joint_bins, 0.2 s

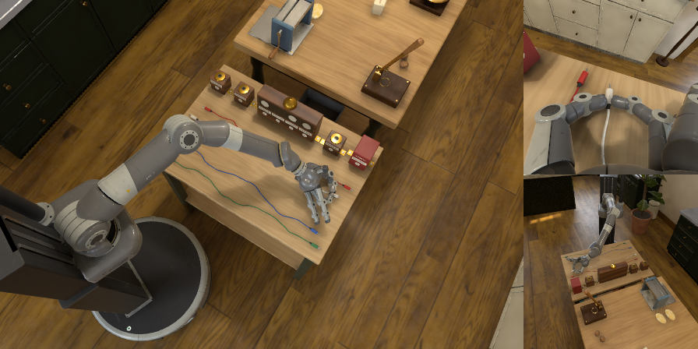R joints -11 78 -35 68 136 -28 24, 823 -306 21, 38 -75 -55, -83 -53 16, 5, tips 0 -18 158, 30 126 155, 0 10 161, -30 123 158. Torso joints 736. Camera 310 -525 1466, 22 29 -93, 80 -59 0

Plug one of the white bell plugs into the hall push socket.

112 125 105 151 100 169 134 0 128 128 128 128 128 128 128 128 128 128 128 128 128
